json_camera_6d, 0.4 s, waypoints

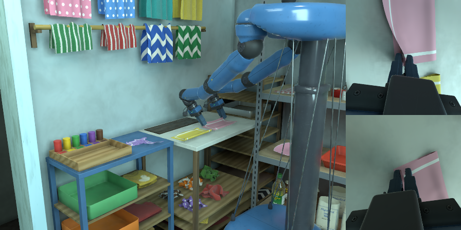R 351 13 2267, 47 87 14, 53 -15 -84, 9. L 199 54 2115, 55 81 19, 47 -11 -87, 9. Base. Camera 1323, -1 -97 -24
{"right": {"position": [0.351, 0.013, 2.267], "rotation": [0.708, -0.465, 0.531, 0.528, -0.152, -0.836], "gripper": 0.009}, "left": {"position": [0.199, 0.054, 2.115], "rotation": [0.688, -0.572, 0.446, 0.471, -0.115, -0.874], "gripper": 0.009}, "base": [0.000, 0.000, 0.000]}

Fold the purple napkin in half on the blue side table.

{"right": {"position": [0.339, 0.006, 2.274], "rotation": [0.716, -0.466, 0.520, 0.536, -0.111, -0.837], "gripper": 0.030}, "left": {"position": [0.186, 0.048, 2.122], "rotation": [0.702, -0.564, 0.434, 0.481, -0.073, -0.873], "gripper": 0.030}, "base": [0.000, 0.000, 0.000]}
